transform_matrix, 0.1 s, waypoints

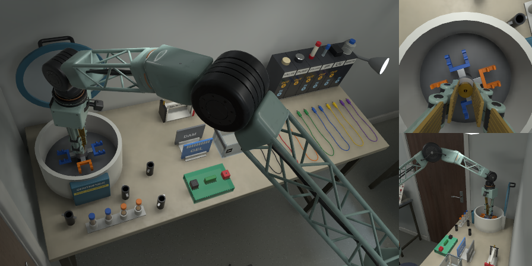R 802 606 987, 0 0 -100, -90 43 0, 26. Base. Camera 95 651 1997, 50 -36 -79, -39 -91 16
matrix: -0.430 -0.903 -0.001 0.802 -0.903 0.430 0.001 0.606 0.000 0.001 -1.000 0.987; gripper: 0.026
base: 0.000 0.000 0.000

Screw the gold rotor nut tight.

matrix: -0.656 -0.755 -0.001 0.803 -0.755 0.656 0.001 0.607 0.000 0.001 -1.000 0.987; gripper: 0.018
base: 0.001 0.000 0.000
